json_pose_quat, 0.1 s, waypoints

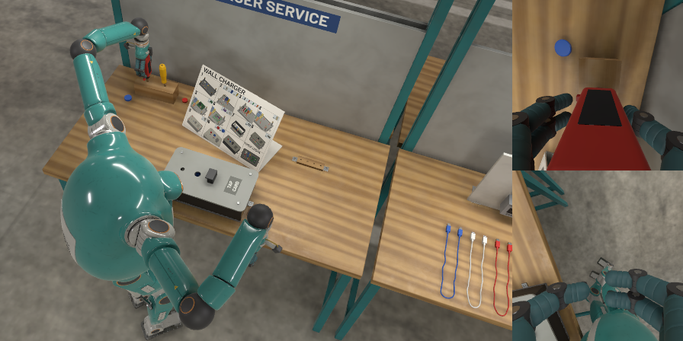R 291 -396 320, 1 0 -100, -83 -56 -1, 15, tips 0 -17 129, 12 15 130, -12 15 130. L 302 685 147, 1 -1 -100, 67 74 0, 56, tips 0 37 146, 12 -36 147, -12 -36 146. Base. Camera -111 -962 1737, 32 49 -81, 89 -45 8
{"right": {"position": [0.291, -0.396, 0.320], "rotation": [0.002, -0.883, 0.470, -0.002], "gripper": 0.015, "thumb": [0.000, -0.017, 0.129], "index": [0.012, 0.015, 0.130], "middle": [-0.012, 0.015, 0.130]}, "left": {"position": [0.302, 0.685, 0.147], "rotation": [0.004, 0.361, 0.932, -0.003], "gripper": 0.056, "thumb": [0.000, 0.037, 0.146], "index": [0.012, -0.036, 0.147], "middle": [-0.012, -0.036, 0.146]}, "base": [0.000, 0.000, 0.000]}

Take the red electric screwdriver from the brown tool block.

{"right": {"position": [0.292, -0.396, 0.320], "thumb": [0.000, -0.016, 0.129], "middle": [-0.012, 0.014, 0.130]}, "left": {"position": [0.302, 0.686, 0.148], "rotation": [0.001, 0.366, 0.931, 0.000], "gripper": 0.047, "thumb": [0.000, 0.033, 0.146], "index": [0.012, -0.032, 0.147], "middle": [-0.012, -0.032, 0.146]}}
